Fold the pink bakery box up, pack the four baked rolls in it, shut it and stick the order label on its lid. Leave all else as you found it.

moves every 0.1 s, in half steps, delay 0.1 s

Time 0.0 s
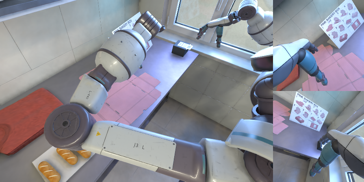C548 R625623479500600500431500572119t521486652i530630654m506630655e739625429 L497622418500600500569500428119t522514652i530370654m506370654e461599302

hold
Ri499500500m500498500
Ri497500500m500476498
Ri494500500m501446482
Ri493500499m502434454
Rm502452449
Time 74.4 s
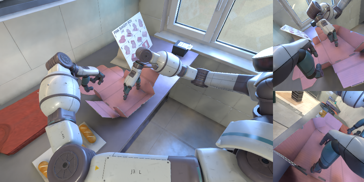C548 R501681412499600500433499425070t521495653i520617655m509554591e618670439 L448663403511599500433507426018t524469633i525416635m509446593e460625285

L496552506t500498500i501505500
L496550506500502500500i500505500e502514506
L498542506t500498500i500505500
L498532506t500497500i500505500
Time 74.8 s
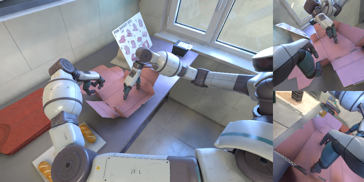C548 R501681412499600500433499425070t521495653i520617655m509554591e618670439 L447672404511599500432507427011t524465633i526422635m509446593e461629286

L498518504t500496500i501505500
L498508504t500496500i501505500
L498504504t500496500i501505500
L498504504t500496500i500505500
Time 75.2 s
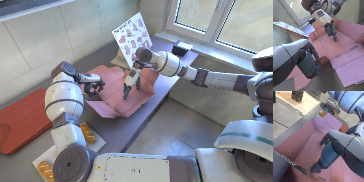C548 R501681412499600500434499425070t521495653i520617655m509554591e618670439 L448676405511599500432507427004t524461633i527428635m509446593e461630286

L498504504t500496500i500505500
L498504506t500496500
L500504506t500495500
Lt500495500
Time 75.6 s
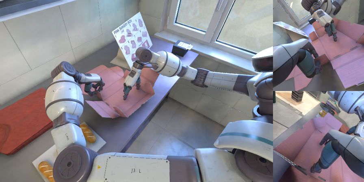C548 R501681412499600500433499425070t521495653i520617655m509554591e618670439 L448676405511599500432507427000t524457633i528434636m509446593e461630287

Lt500498499i500502499
Lt501495497i501506497m500500496
Lt501492495i502510495
Lt501491495i502509495m500500496
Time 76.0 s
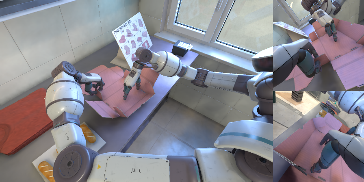C548 R501681412499600500434499425070t521495653i520617655m509554591e618670439 L448676405511599500432507427000t524454633i528435635m509445591e461630287

Lt501493497i502507496m500500496
Lt500496498i500504498m500500496
Lt500495498i500505497m500500496
Lt501493497i501507496m500500496
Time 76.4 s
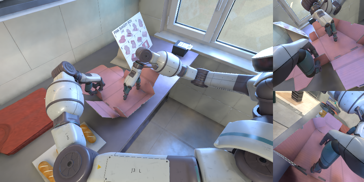C548 R501681412499600500434499425070t521495653i520617655m509554591e618670439 L448676405511599500432507427000t524454633i528436635m509445586e461630287

Lt501495498i501505498m500500496
Lm500500496
Lm500500496
L498504502m500499497
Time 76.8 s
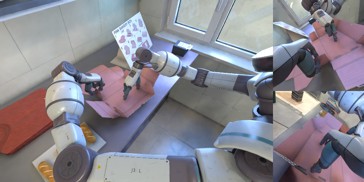C548 R501681412499600500434499425070t521495653i520617655m509554591e618670439 L448675405511599500432507427000t524454633i528436636m509445581e461630287

hold
hold
L502500498502500504500
L508494493507500508500
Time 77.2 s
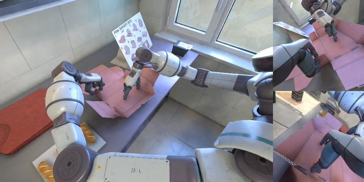C548 R501681412499600500434499425070t521495653i520617655m509554591e618670439 L448675405510599500432507427000t524455633i528436636m509444578e461630287

L513490487511502511500i501505497
L515490485515502515500t501494497i501506496
L519490483517500517500t501493496i501507495
L523492478519500517500t502492496i502508495
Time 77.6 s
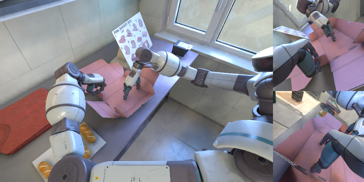C548 R501681412499600500434499425070t521495653i520617655m509554591e618670439 L451673403500600508431506428000t524455633i528436636m509444578e461630278

R500534502 L526494476519500519500t502491495i502509494e501494424
L528496474519500521500t502489495i502510494
L530502474521500521500
L530508474521502519500
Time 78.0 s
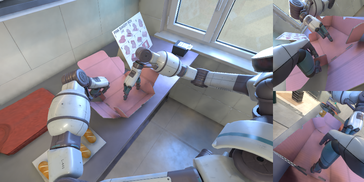C548 R501681412499600500434499425070t521495653i521617655m509554591e618670439 L455671398485596522431506428000t523454633i528436636m509444578e461629263

L528514474519502519500t503490495
L526518476519502519500
L525522478517502519500
L523524482517502517500
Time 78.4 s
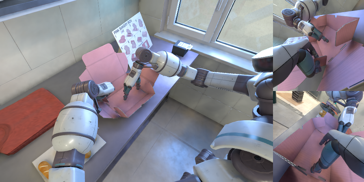C548 R501681412499600500434499425070t521495653i521617655m509554591e618670439 L460672393471589536430506429000t523454633i528436636m509444578e463630249

L519526485515500515500
L515528487515500513500
L513528491513502511500
L510526493509502509500e508498475
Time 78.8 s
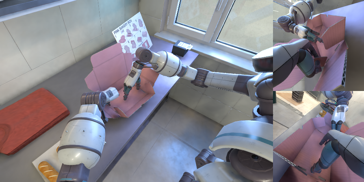C548 R501681412499600500434499425070t520495653i521617655m509554591e618671439 L464674390461580545429506430000t523454632i528436636m509444578e466630239

L508524495506502506500
L504522498504500504500
hold
hold
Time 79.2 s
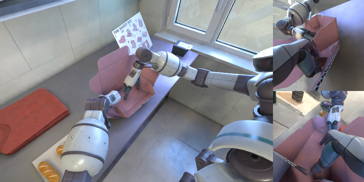C548 R501681412499600500434499425070t520495653i521617655m509554591e618670439 L465676389458576549429505430000t524454632i528436636m509444578e468630235

hold
R498518502i501502500 L498514504497492510500
R496500500t501501500i501503500m500500501 L500514504495482522500
R494474498t501500500i501504500 L500512504500482526500
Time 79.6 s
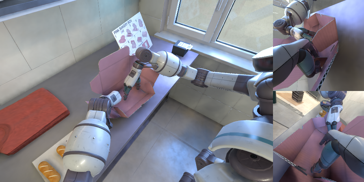C548 R501681412499600500434499425070t520495653i521618655m509554591e618670439 L465677389452574547431501427000t524454632i528436635m509444578e468630234

R492444495t501499500m500500502 L498510502507490522500
R493442492 L498506498511496515500
R496470494 L498506498
hold
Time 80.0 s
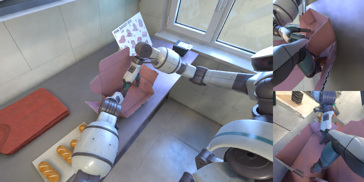C548 R500671411498600499434498425073t521495653i522621655m509554593e615667440 L465677389439565546437496423000t524454633i528436635m509444578e469633234

hold
hold
hold
R500482500t500503500i500498500
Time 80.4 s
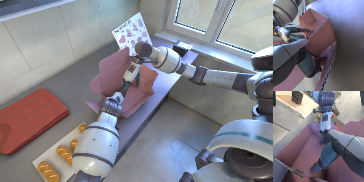C548 R500671411498600498434498425073t521494653i522621655m509554593e614667440 L465677389439564546437496423000t524454633i528436635m509444578e469633233

R500462500t500506500i500495500
R506442502
R516438503500500502500t500506500i500496500
R539446507503500508500t500506500i500496500
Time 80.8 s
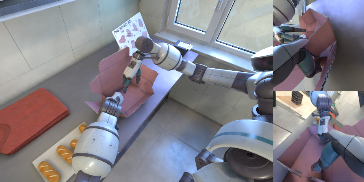C548 R501662411498600499434498425065t521500653i522616655m509554593e613664441 L465677389439564546437496423000t524454633i528436635m509444578e469633233

R563464512503500512500t500506500i500496500
R579476515503500516500t500505500i500496500
R583484515503498516500t500505500i500496500
R575492513503498514500t500505500i500496500
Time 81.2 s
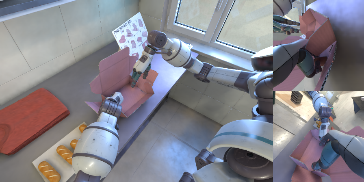C548 R514654413488599501434493425055t521507653i522611655m509554593e623664445 L465677389439564546437496423000t524454633i528436635m509444578e469633233

R561500512503500512500t500505500i500496500
R539512507t500505500i500496500 Lt503490496i502510493
R518522503500500502500t500504500i500496500
R504528500t500504500i500495500
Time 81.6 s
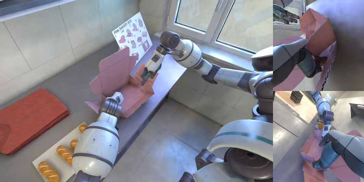C548 R525655415480598503435490425047t522513653i522606655m509554593e639667447 L465677389439564546437496423000t524454633i529436635m509444578e469633233

R500532500t500504500i500495500
R498532500t500504500i500495500
R498532500t500504500i500495500
R498532500t500504500i500495500
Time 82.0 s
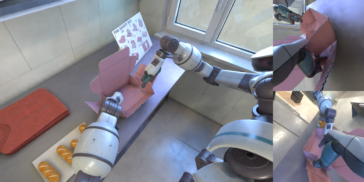C548 R525661415480598503435490425039t522517653i522600655m509554593e642670445 L464677389439564546437496422000t525455633i530436635m509444578e469633233

R500528500i500495500
R500518498t500503500i500495500
Rt500503500i500495500
Rt500504500i500495500
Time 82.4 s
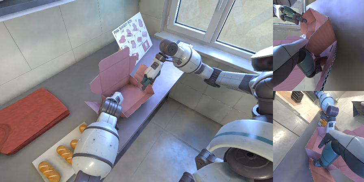C548 R525666415481598503435490424033t521521653i522594655m509554593e644673444 L464677389439564546437496422000t525455633i530436635m509444578e469633233

Ri500495500
Rt500504500i501495500
Rt500504500i501495500
Rt500504500i501495500
